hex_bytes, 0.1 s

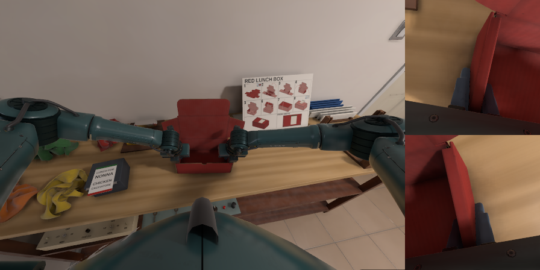R 120 515 391, -1 93 37, 100 1 2, 9. L -110 512 389, -1 92 39, 100 0 3, 9. Base. Head 0 44. Camera 1339, 0 69 72, 100 0 0

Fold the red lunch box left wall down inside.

800800800800800800F5F7F7800814800800800EFE800800800800800
